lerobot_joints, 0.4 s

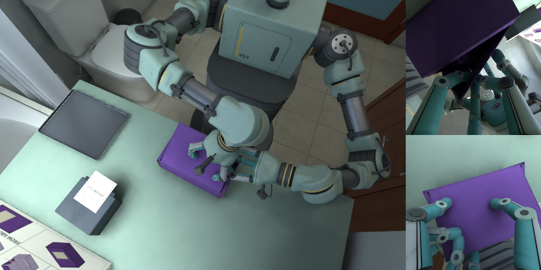R joints 112 7 -96 85 -118 123 -6, 496 -15 103, 7 -20 -98, -78 -62 7, 89, tips 0 -53 146, 40 20 146, -50 33 146. L joints 62 40 -48 106 -83 69 29, 479 23 117, -2 -94 -33, 100 -4 5, 3, tips 0 9 143, 12 -5 145, -6 1 140. Torso joints 252. Base. Camera 702 17 745, -38 -11 -92, -37 93 4
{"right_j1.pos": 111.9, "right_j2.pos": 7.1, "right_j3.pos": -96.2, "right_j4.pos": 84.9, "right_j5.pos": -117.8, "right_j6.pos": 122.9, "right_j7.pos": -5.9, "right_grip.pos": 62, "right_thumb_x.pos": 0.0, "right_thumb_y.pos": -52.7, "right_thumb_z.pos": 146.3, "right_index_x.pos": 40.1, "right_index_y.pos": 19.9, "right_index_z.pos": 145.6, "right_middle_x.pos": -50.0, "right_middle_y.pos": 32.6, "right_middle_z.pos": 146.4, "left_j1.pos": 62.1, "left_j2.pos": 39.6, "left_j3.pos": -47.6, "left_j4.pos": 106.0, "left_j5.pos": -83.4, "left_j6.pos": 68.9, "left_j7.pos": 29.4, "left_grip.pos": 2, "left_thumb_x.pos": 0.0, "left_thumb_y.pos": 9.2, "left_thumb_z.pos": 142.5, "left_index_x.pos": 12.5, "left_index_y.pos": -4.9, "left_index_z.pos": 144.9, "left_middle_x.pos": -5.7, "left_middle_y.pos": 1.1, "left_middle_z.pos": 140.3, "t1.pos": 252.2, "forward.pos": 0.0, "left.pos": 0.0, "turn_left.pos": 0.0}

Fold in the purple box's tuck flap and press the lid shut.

{"right_j1.pos": 110.6, "right_j2.pos": 9.3, "right_j3.pos": -94.2, "right_j4.pos": 87.8, "right_j5.pos": -118.0, "right_j6.pos": 121.0, "right_j7.pos": -4.1, "right_grip.pos": 44, "right_thumb_x.pos": 0.0, "right_thumb_y.pos": -44.8, "right_thumb_z.pos": 146.1, "right_index_x.pos": 33.4, "right_index_y.pos": 19.6, "right_index_z.pos": 145.7, "right_middle_x.pos": -38.9, "right_middle_y.pos": 22.7, "right_middle_z.pos": 146.5, "left_j1.pos": 61.8, "left_j2.pos": 39.8, "left_j3.pos": -47.9, "left_j4.pos": 107.0, "left_j5.pos": -84.4, "left_j6.pos": 68.1, "left_j7.pos": 29.4, "left_grip.pos": 0, "left_thumb_x.pos": 0.0, "left_thumb_y.pos": 17.3, "left_thumb_z.pos": 143.1, "left_index_x.pos": 11.5, "left_index_y.pos": -6.3, "left_index_z.pos": 140.8, "left_middle_x.pos": -12.3, "left_middle_y.pos": -5.7, "left_middle_z.pos": 141.8, "t1.pos": 252.0, "forward.pos": -0.2, "left.pos": 0.0, "turn_left.pos": 0.0}
